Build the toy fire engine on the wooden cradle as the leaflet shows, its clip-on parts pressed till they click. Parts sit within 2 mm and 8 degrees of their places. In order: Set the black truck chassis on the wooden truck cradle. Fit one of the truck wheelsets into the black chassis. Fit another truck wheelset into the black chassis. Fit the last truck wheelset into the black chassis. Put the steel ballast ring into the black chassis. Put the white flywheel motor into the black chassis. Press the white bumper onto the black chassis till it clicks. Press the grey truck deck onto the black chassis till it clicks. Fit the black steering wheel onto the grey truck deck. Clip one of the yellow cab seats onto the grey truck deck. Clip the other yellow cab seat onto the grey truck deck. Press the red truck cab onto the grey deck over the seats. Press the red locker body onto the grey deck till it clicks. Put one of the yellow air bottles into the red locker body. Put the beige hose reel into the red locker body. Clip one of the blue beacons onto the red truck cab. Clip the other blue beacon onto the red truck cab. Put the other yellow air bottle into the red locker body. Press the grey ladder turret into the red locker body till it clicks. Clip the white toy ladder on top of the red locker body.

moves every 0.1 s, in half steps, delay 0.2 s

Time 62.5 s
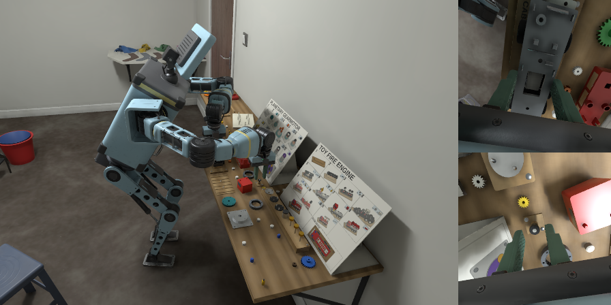C531 R544710544500600500404500473030e480650500 L488702595501600500596499527049e500643670

L500514500
L500512500
L500512500
L500514500
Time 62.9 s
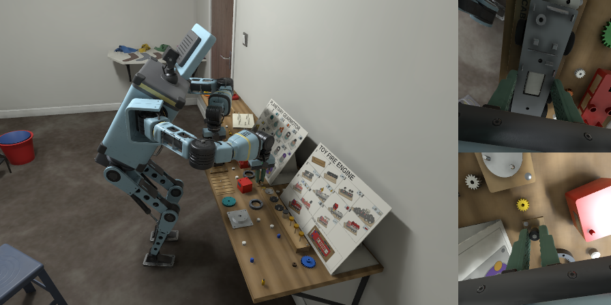C531 R544712544501600500404501473015e480651500 L488705595501600500596500527049e500645670

L500514500
R500502500 L500520500
L500524500
L500524500
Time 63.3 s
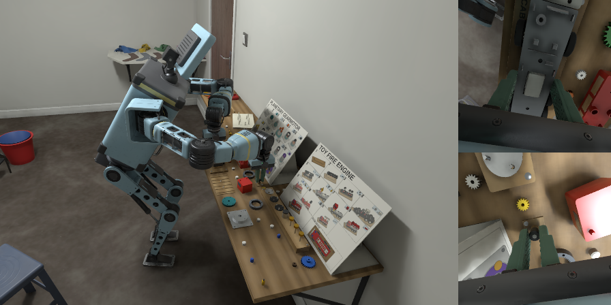C531 R544712544501600500404501473015e480651500 L488706595501600500596499527049e500645670

L500524500
hold
hold
L500512500
L500502500500500500510
L500500500500500500509
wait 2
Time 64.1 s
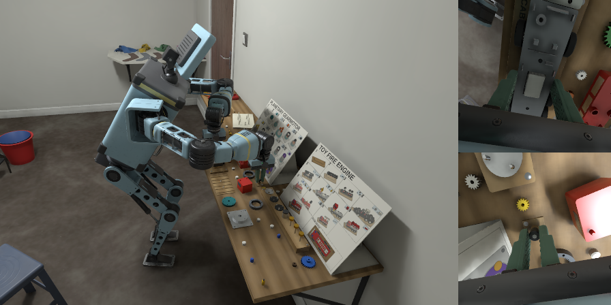C531 R544712544501600500404501473015e480651500 L488706595501600499596499527056e500645670

R500496500 L500494500
R500472500 L500470500
R496446505 L501450507
R474440526 L510464541500506500500e503474538
